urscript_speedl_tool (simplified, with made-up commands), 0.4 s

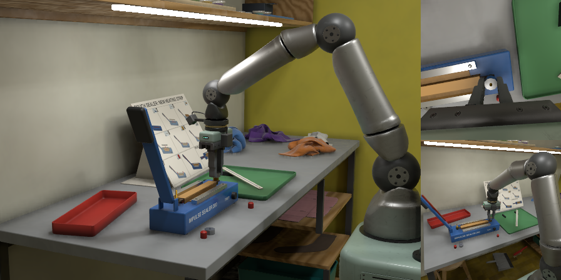R 18 357 1577, 0 100 0, 51 0 86, 23. Camera 452, 0 17 99, 100 -1 0

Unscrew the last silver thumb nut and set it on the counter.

speedl(in_tool([0.000, 0.000, 0.000, 0.00, 0.00, -2.00]), a=5)
rq_move(255)
